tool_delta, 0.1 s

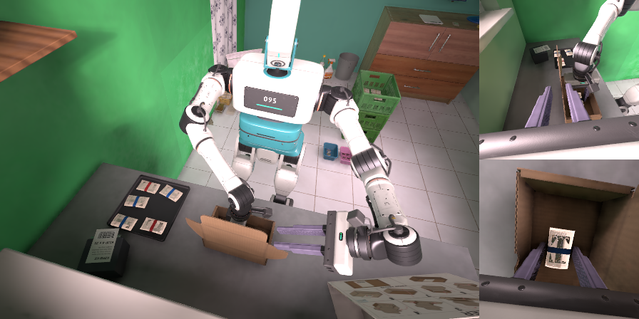R 13 861 377, -1 100 -1, -29 -1 -96, 58. L 117 599 257, -81 53 27, 28 -6 96, 30. Base. Camera 878, 1 75 66, 100 -2 0

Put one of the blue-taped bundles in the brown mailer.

R500500500500500500507 L500500500 B500500500
